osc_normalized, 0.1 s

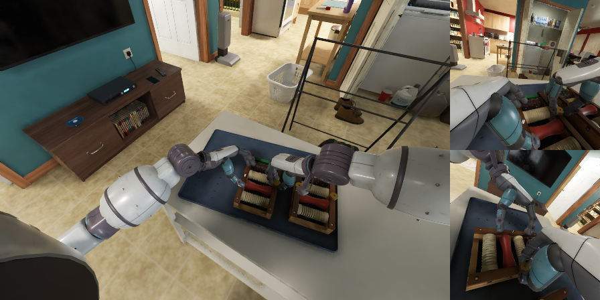R 588 -19 856, -1 0 -100, 59 81 -1, 13, tips 21 42 153, 34 76 155, 8 75 154. L 585 106 857, 2 -67 -74, -99 7 -9, 78, tips 26 -10 154, 34 -109 155, 10 -109 154. Camera 169 27 1473, 61 23 -76, 36 -93 0

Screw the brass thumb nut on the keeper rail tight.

[-0.002, -0.002, 0.006, -0.007, -0.004, -0.271, 1.00, 0.000, 0.000, 0.000, 0.000, 0.000, 0.000, 0.000, 0.000, 0.000, 0.000, 0.002, 0.000, 0.000, 0.000, 0.000, -0.38, 0.000, 0.000, 0.000, 0.000, 0.000, 0.000, 0.000, 0.000, 0.000]
